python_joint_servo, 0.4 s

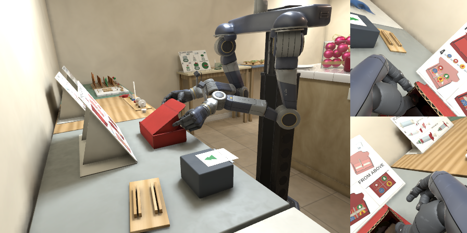R joints 20 -15 -45 116 -63 -49 123, 481 -119 114, 84 34 -42, 41 -91 9, 25, tips 15 19 124, 15 74 125, 6 44 75, -10 40 66, -21 39 59. L joints 46 0 -81 101 -65 -58 138, 529 86 85, 86 -33 -39, -39 -91 -9, 0, tips 16 -39 124, 17 -53 125, 6 -45 63, -10 -43 56, -22 -42 51. Torso joints 567. Base. Camera 866 901 397, -36 -88 -30, -91 40 -6
right.servo_j([0.345, -0.269, -0.790, 2.024, -1.105, -0.847, 2.146])
right.gripper.move(0.025)
right.move_thumb(0.015, 0.019, 0.124)
right.move_index(0.015, 0.074, 0.125)
right.move_middle(0.006, 0.044, 0.075)
right.move_ring(-0.010, 0.040, 0.066)
right.move_little(-0.021, 0.039, 0.059)
left.servo_j([0.801, -0.006, -1.411, 1.759, -1.128, -1.006, 2.409])
left.gripper.move(0.000)
left.move_thumb(0.016, -0.039, 0.124)
left.move_index(0.017, -0.053, 0.125)
left.move_middle(0.006, -0.045, 0.063)
left.move_ring(-0.010, -0.043, 0.056)
left.move_little(-0.022, -0.042, 0.051)
torso.move(0.567)
base.move(0.000, 0.000, 0.000)

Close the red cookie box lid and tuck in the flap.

right.servo_j([0.330, -0.152, -0.625, 2.154, -0.573, -0.873, 1.546])
right.move_index(0.015, 0.075, 0.125)
right.move_little(-0.021, 0.040, 0.060)
left.servo_j([0.800, -0.002, -1.412, 1.755, -1.112, -1.005, 2.399])
left.move_thumb(0.015, -0.052, 0.120)
left.move_index(0.020, -0.036, 0.118)
left.move_little(-0.021, -0.041, 0.052)
